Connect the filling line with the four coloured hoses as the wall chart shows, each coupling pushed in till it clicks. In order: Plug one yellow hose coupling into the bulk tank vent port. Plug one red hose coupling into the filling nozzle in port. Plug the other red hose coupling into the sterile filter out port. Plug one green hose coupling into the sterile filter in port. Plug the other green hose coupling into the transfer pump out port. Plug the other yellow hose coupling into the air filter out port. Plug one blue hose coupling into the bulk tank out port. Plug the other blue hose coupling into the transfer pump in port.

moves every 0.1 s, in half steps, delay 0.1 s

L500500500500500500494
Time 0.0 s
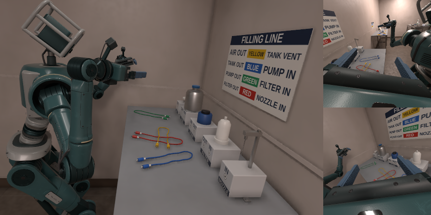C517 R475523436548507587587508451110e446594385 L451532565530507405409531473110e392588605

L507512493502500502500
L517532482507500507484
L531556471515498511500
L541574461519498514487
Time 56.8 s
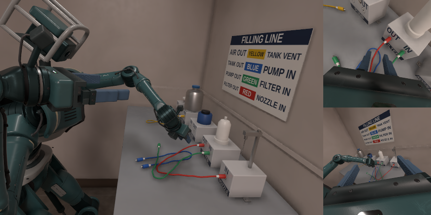C517 R475523360571507570569508428110e432594320 L540601464551571549571498430034e469536493

L450510526498464502500
L450512526498464502500
L450516526500464502500
L450518525500464502500
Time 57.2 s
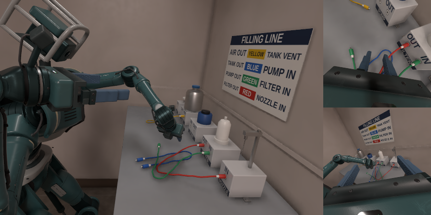C517 R475523360571507570569508428110e432594320 L528603471533572561589498454034e469537494

L452520524498464502500
L452520524498464502500
L453522522500466502500
L459520519500470502500
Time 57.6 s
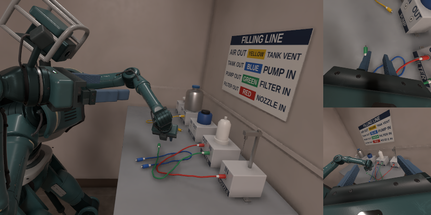C517 R475523360571507570569508428110e432594320 L519607476517572567597499476034e469539496

L470516514500476500500
L481510508498484500500
L491506504
hold
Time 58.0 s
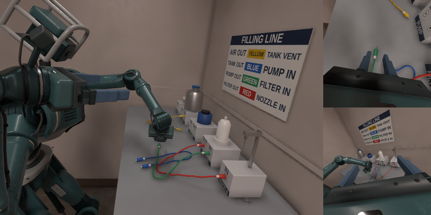C517 R475523360571507570569508428110e432594320 L511611479503573569600499497034e470541498

hold
hold
L500514510
L502528518
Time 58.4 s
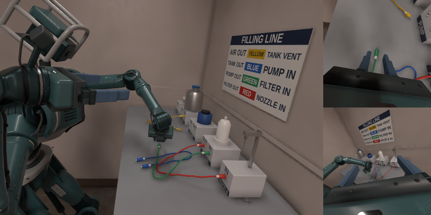C517 R475523360571507570569508428110e432594320 L510611479501573568600500498034e470541499

L500538522
L502540518
L501536514
L502526510
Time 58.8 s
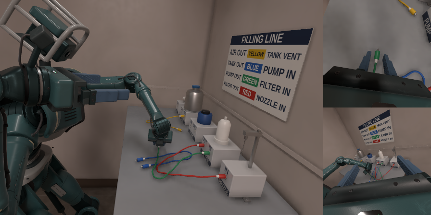C517 R475523360571507570569508428110e432594320 L510620484501573569600500498034e471545501

L501514504
hold
hold
L500502500500500500466
hold
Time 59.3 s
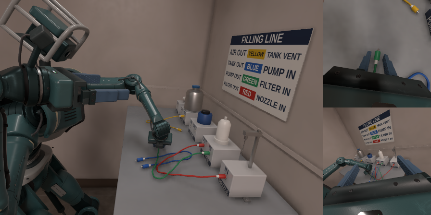C517 R475523360571507570569508428110e432594320 L510622485501573569600500498034e471547501

hold
hold
hold
hold
